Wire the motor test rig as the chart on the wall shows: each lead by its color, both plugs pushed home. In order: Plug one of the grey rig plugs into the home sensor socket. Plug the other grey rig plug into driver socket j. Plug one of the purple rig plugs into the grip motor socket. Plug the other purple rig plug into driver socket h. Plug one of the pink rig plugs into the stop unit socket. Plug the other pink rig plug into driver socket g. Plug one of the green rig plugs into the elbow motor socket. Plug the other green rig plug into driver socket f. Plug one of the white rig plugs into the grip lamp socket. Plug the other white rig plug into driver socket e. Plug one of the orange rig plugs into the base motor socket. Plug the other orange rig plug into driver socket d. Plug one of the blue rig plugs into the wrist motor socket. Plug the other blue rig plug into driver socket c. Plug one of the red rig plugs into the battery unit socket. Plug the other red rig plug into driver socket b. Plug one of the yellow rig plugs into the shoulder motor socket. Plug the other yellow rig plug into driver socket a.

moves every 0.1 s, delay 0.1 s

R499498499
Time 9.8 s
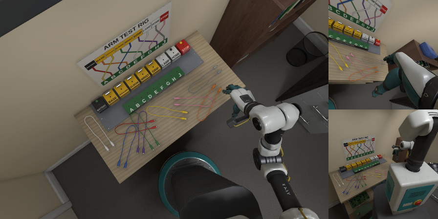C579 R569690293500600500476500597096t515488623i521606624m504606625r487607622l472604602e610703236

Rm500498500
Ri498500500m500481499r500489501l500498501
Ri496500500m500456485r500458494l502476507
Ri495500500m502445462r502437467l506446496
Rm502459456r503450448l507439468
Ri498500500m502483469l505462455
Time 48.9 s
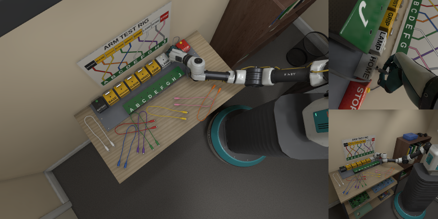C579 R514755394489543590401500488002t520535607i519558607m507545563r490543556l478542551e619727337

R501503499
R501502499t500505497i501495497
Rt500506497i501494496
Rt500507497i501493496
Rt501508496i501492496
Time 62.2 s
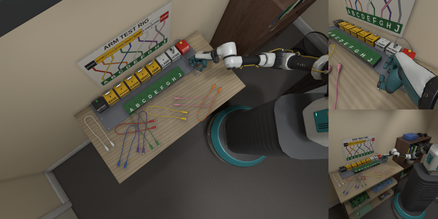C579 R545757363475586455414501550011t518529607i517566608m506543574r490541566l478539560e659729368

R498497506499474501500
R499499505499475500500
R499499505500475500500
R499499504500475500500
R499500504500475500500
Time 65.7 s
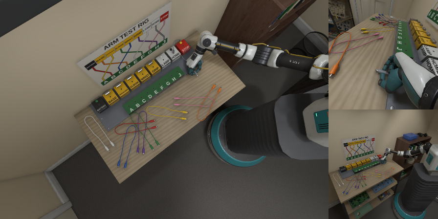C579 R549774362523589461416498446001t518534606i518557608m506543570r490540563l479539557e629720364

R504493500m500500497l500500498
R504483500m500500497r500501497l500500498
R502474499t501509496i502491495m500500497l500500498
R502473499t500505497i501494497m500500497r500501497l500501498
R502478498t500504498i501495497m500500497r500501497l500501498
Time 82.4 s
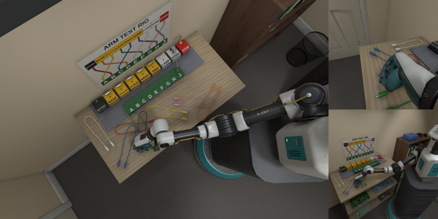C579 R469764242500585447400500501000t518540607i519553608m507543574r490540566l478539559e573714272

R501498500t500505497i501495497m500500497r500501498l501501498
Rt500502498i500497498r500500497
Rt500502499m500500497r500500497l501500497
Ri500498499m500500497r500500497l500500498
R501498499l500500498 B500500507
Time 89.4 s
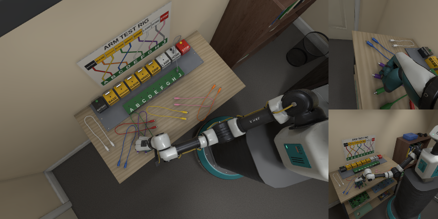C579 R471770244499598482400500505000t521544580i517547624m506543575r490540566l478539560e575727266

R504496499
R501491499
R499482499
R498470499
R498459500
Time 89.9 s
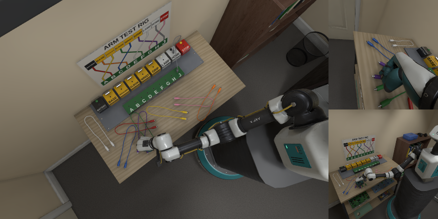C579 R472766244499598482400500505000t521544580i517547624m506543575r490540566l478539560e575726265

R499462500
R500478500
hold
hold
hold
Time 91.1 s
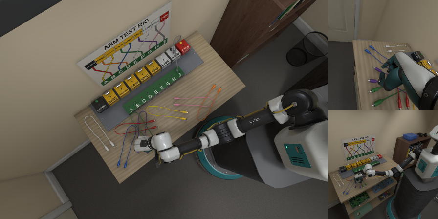C579 R471755244499598482400500505036t517517623i515591628m506543575r490540566l478539560e573725264

Rt498472500
Rt499490497
hold
Ri500501500
Rt500514501i500490501
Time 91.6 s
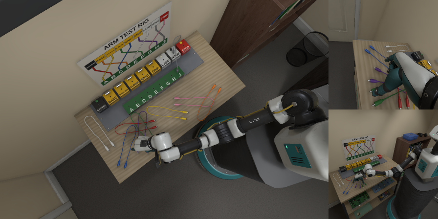C579 R471755244499598482400500505071t515488623i515605624m506543575r490540566l478539560e573725264

Rt500517498i500488501
Rt500516494i500487500
Rt500513487i500488490
Rt501511486i501486483
Rt501512489i501489484
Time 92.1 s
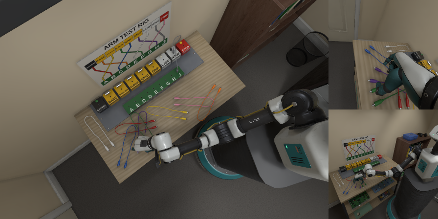C579 R471755244499598482400500505035t516513612i515582616m506543575r490540566l478539560e573725264

Rt501512495i501491492
Rt501508498i501490498
Ri501489500
Rt501505500i501495500
Rt500499500i500499500
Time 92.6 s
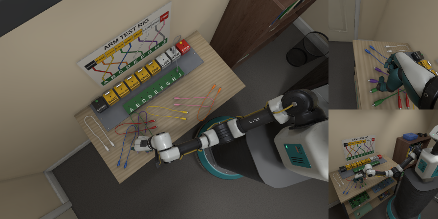C579 R471755244499598482400500505015t517525607i517567608m506543574r490540566l478539560e573725264

Rt500501499i501496498m500500498r500500499l501501499
Rt500501500i500498500m501500500r501500500l501500500
Rt500503500m500500501r500500501
Rt500503499i500497499m500501500r500500499l500500499
Rt500502500i500501500m499500500r499500500l500501500
Ri500501500l500501500
Rm500500501r500500501l500500501
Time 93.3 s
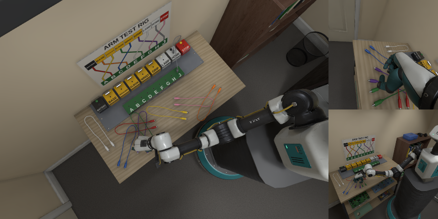C579 R471755244499598482400500505011t517529606i518566607m506543574r490540566l479540560e573725264

hold
hold
R496498506495500500500
R490499513488500501500
R485502520481500501500
R484507520477500501500
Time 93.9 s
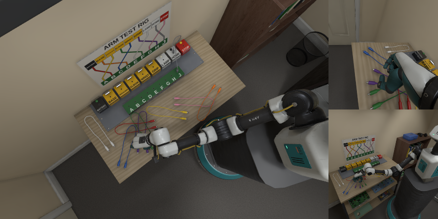C579 R467755248499595468400500505011t517529607i518566607m506544574r490540566l479539560e571725272

R486512513479501501500
R490517505484501501500
R495514498491500501500
R499507497497500501500
R501502498
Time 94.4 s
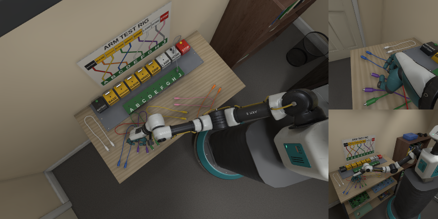C579 R462762250497585447400500505011t517529607i518566607m506544574r490540566l479539560e569725281

hold
R501498500
hold
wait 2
R498510489
R496522481499500500500
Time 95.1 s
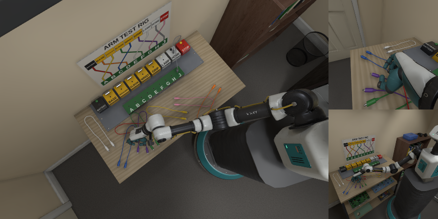C579 R462762250497585447400500506011t517529607i518566607m506544574r490540566l479539560e568724279

R498526481
R499522490
R501518496
R501514499
R502507500
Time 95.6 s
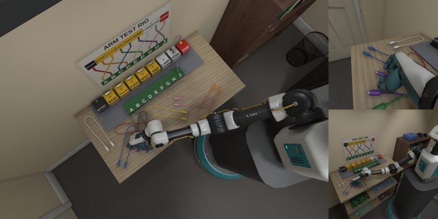C579 R461775244497584446400500505011t517529606i518566607m506544574r490540566l479539560e566721276

R502504500
hold
Rt499505500i500495500
hold
hold
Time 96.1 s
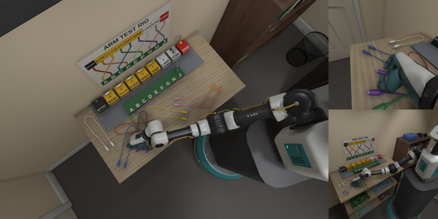C579 R460775244496584447400499506008t518531606i518564607m506544574r490540566l479539560e565720275

Ri500496500
Ri500496501
Rt499501501i500496501
Rt499497500i500495500
Rt500503498i501496498m500500499r500500499l500500499
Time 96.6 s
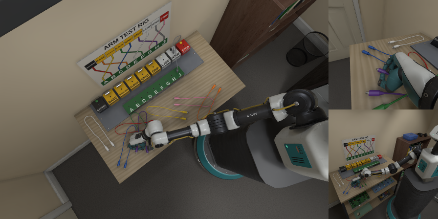C579 R460775244496584447400499506003t518533606i518559608m506544574r490540566l479539560e565720275

Rt500508497i501493496m500500497r500500497l501500497
Rt501512495i502491494
R504502499i502491495m500500497r500500497l501501497
R504497499m500500497r500500497l501500497
R503490499m500500497l500500498
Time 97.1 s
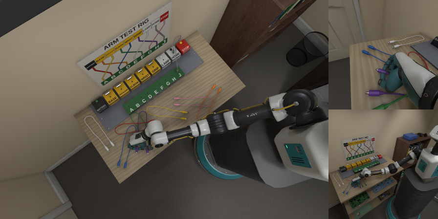C579 R460775244497585447400500506001t518535605i519557607m506544571r490540563l479540556e566721275

R502480499t501510496m500500497r500500497l500500498
R501473500t501507497i501493497m500500497r500500497l500500498
R502474500t500504498i500496498m500500497l500501498
R502479500m500500497r500501497l500501498
R501487499m500500497l500501498
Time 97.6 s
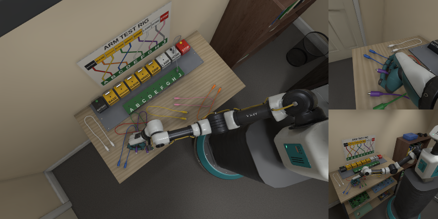C579 R461766244497584447400500506001t518535606i519558608m506544566r490540559l479540553e567723276

hold
hold
Rm500501499r500502499l500501499
hold
R502489500
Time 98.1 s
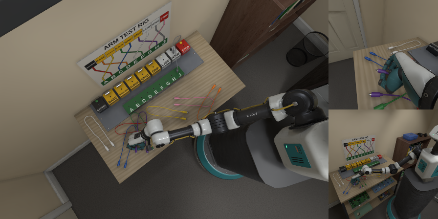C579 R461764244497584447400500506002t517535606i518558607m506545563r490542556l478542551e567722276

R503473500
R504454501
R505439502
R506430503i501495497r499501500
R508428503t501506498i501494497
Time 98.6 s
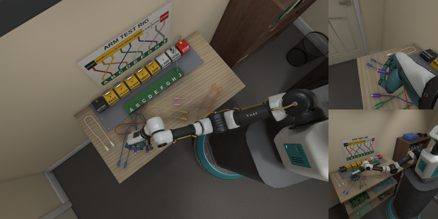C579 R462741245497584447400500506002t517535606i518558607m506545563r490543556l478542551e566722277

R511428504499499503500t501507497i501493496
R513429505498497507500t501508497i501492496
R515428506497495511500t501509496i502491496
R515428507497493514500t501510495i502490495
R516429507496492516500
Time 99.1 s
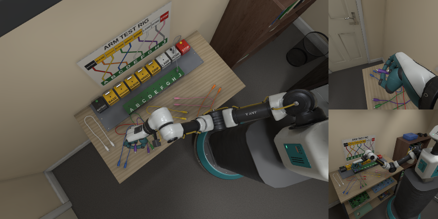C579 R468706247488582444401486501001t517535606i519557608m506545563r490543556l478542551e563718280

R517431507495491518500t502511495i502490494
R517431508495492518500
R517430508495492518500
R516429508495492517500t502509496i500491495
R515431507496493516500t501508496i499492496
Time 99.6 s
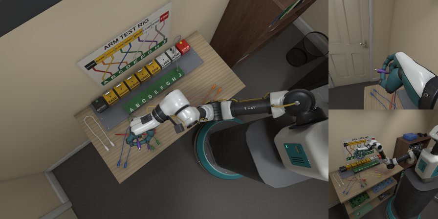C579 R475670251472571435411456490001t517535606i521557608m506545563r490543556l478542551e558713291

R513430506497495512500t501507497i499493497
R511430505498496508500t501505498i500495498
R509443504498497505500
R505470502i501495497
Ri501494497
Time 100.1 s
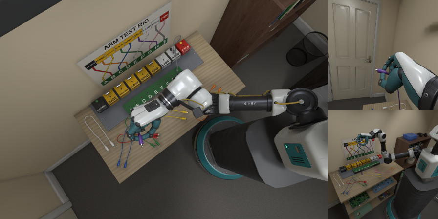C579 R480642254467564430419443486001t517535606i518557608m506545563r490543556l478542551e549698294

R501499499i501495497
hold
hold
hold
hold
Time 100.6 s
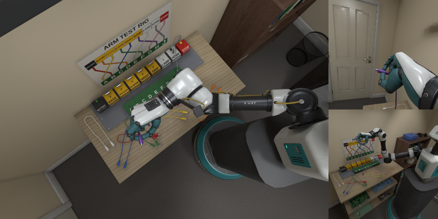C579 R480642254467564430419443486001t517535606i518557608m506545563r490543556l478542551e549698294

B498504491
B495511475
B492519457
B490524444
B489526439
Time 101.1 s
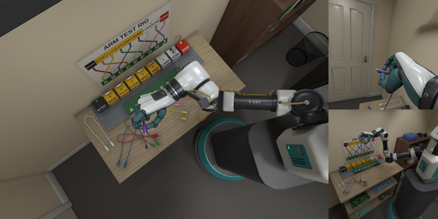C579 R486642266460564434418443495002t517535606i518557608m506545563r490543556l478542551e560698298

B489526439
B491522449
B494516464
B497508482
hold
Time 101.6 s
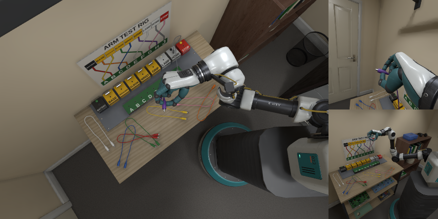C579 R498642282450564441418443508002t517535606i518557608m506545563r490543556l478542551e576698303

hold
hold
hold
hold
hold
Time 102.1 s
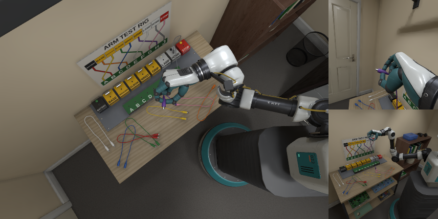C579 R497642282450564441418443508002t517535606i518557608m506545563r490543556l478542551e575698303

hold
hold
hold
R505498499502500501500
R509497499505500502500
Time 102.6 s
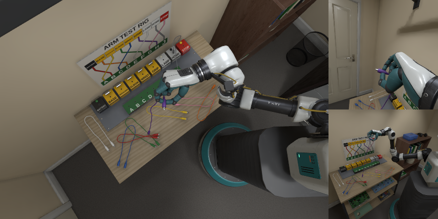C579 R498642282450564442418443508002t517535606i518557608m506545563r490543556l478542551e575698303

R513497499510500502500
R514497500513501503500
R515496500514501504500
R515497501514501504500
R515497502514500504500
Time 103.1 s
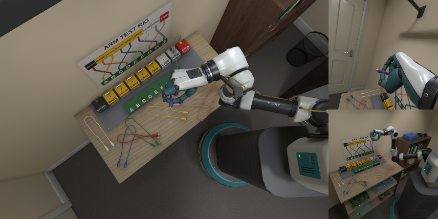C579 R504642284446572457421438496002t517535606i518557608m506545563r490543556l478542551e575698302

R515497503513500503500
R514497504512500503500
R514497505511501503500
R512499507510501503500
R511499508509500502500
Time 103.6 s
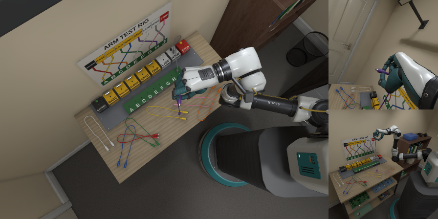C579 R510642287441576473425436484002t517535606i518557608m506545563r490543556l478542551e575698304

R510499510507500501500
R508504511505500501500
R503526514
R497549518503500500500
R492561524506500500500t500506497
